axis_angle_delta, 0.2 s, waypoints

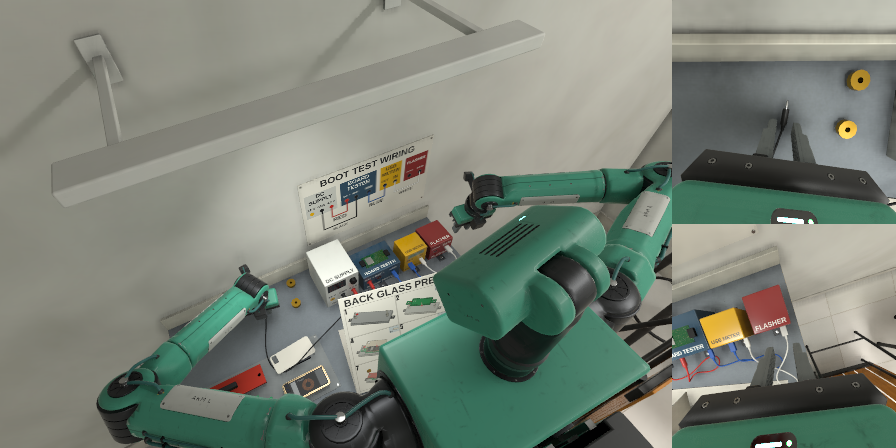R 485 -334 181, 26 -3 -97, -12 -99 0, 27. L 579 296 34, 21 -4 -98, -18 -98 1, 22. Base. Camera -43 288 1108, 59 -24 -77, -43 -90 -5

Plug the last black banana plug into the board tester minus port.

right position: 0.0 0.0 0.0
left position: 0.1 0.0 -0.4
base: 0.0 0.0 0.0
